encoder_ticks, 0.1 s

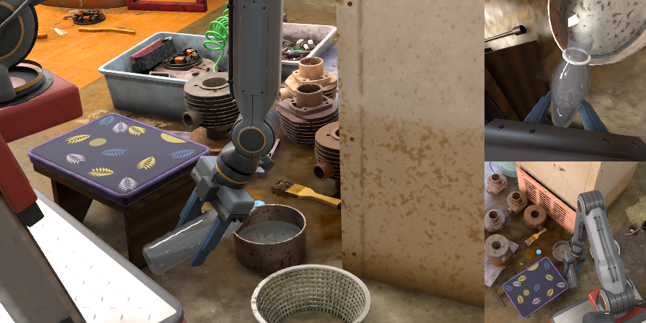R joints 10 66 120 -140 -27 133, 480 31 71, -38 36 -85, -13 -93 -33, 60. Torso joints 110. Camera -166 -1045 898, 52 71 -47, 78 -62 -8
2158,2795,3414,457,1744,3561,60,110

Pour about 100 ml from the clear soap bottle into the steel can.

2158,2794,3413,455,1742,3563,57,110
